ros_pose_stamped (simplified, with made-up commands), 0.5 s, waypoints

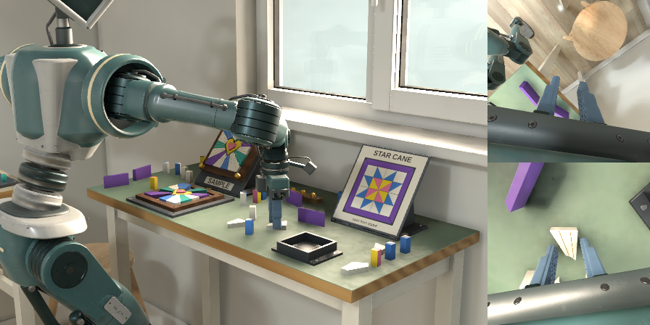R 366 -350 20, -1 -1 -100, -56 -83 1, 35. L 290 398 155, 0 -1 -100, 80 60 -1, 28. Base. Camera -763 -1481 572, 65 72 -25, 74 -68 -2
right_pose: {position: {x: 0.3660, y: -0.3498, z: 0.0204}, orientation: {x: 0.957, y: -0.291, z: -0.004, w: 0.005}}
right_gripper: {position: 0.0347}
left_pose: {position: {x: 0.2896, y: 0.3980, z: 0.1546}, orientation: {x: 0.445, y: 0.896, z: -0.004, w: 0.001}}
left_gripper: {position: 0.0278}
base: {forward: 0.0000, left: 0.0000, turn_left: 0.000}

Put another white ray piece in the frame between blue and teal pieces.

right_pose: {position: {x: 0.3661, y: -0.3500, z: 0.0201}, orientation: {x: 0.957, y: -0.291, z: -0.004, w: 0.004}}
right_gripper: {position: 0.0280}
left_pose: {position: {x: 0.2897, y: 0.3982, z: 0.1544}, orientation: {x: 0.445, y: 0.896, z: -0.004, w: 0.001}}
base: {forward: -0.0002, left: 0.0000, turn_left: 0.000}
